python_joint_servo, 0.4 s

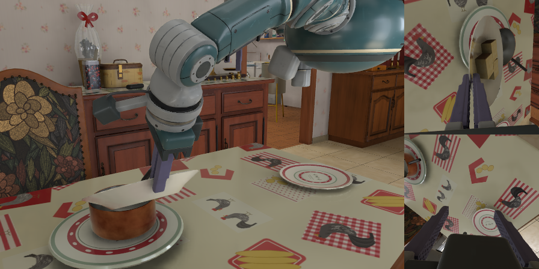R joints 85 36 -63 86 -75 102 -125, 351 -106 358, -14 36 -92, -4 -93 -36, 80. L joints 70 99 -112 45 -22 73 -21, 178 560 210, 44 -32 -84, 69 -49 54, 4. Torso joints 639. Camera -123 951 408, 48 -84 -25, -87 -49 -2
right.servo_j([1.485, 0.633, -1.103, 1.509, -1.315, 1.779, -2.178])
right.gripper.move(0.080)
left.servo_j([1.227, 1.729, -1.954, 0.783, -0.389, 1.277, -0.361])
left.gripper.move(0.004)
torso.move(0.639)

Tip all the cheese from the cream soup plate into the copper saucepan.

right.servo_j([1.484, 0.632, -1.103, 1.508, -1.315, 1.778, -2.178])
left.servo_j([1.176, 1.733, -1.626, 0.888, -0.776, 1.310, -0.118])
left.gripper.move(0.000)
